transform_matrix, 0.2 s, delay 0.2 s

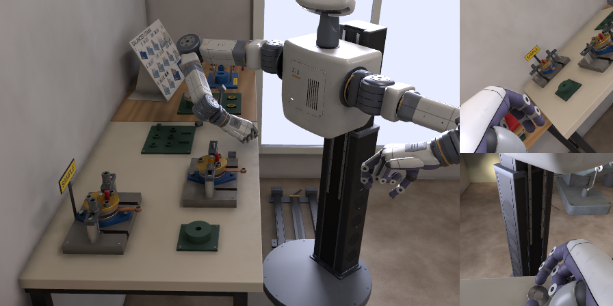R 191 -225 23, -49 -30 -82, -52 85 0, 10, tips 18 28 107, 18 63 109, 6 43 67, -10 40 59, -21 40 54. L 415 527 280, 18 -26 -95, -53 79 -31, 38, tips 15 -20 124, 24 -73 125, 6 -73 125, -10 -40 66, -22 -39 59. Camera 1179 1046 842, -51 -71 -48, -81 59 -1
right matrix: -0.697 -0.523 -0.490 0.191 -0.428 0.852 -0.301 -0.225 0.575 0.000 -0.818 0.023; gripper: 0.010; thumb: 0.018 0.028 0.107; index: 0.018 0.063 0.109; middle: 0.006 0.043 0.067; ring: -0.010 0.040 0.059; little: -0.021 0.040 0.054
left matrix: -0.827 -0.535 0.176 0.415 -0.563 0.785 -0.257 0.527 0.000 -0.312 -0.950 0.280; gripper: 0.038; thumb: 0.015 -0.020 0.124; index: 0.024 -0.073 0.125; middle: 0.006 -0.073 0.125; ring: -0.010 -0.040 0.066; little: -0.022 -0.039 0.059

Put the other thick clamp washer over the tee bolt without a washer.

right matrix: -0.717 -0.485 -0.501 0.221 -0.395 0.874 -0.282 -0.209 0.575 -0.004 -0.818 0.094; gripper: 0.000; thumb: 0.018 0.031 0.105; index: 0.019 0.058 0.106; middle: 0.006 0.044 0.065; ring: -0.011 0.042 0.058; little: -0.021 0.041 0.053
left matrix: -0.827 -0.534 0.176 0.415 -0.562 0.786 -0.258 0.528 -0.001 -0.312 -0.950 0.280; thumb: 0.015 -0.020 0.125
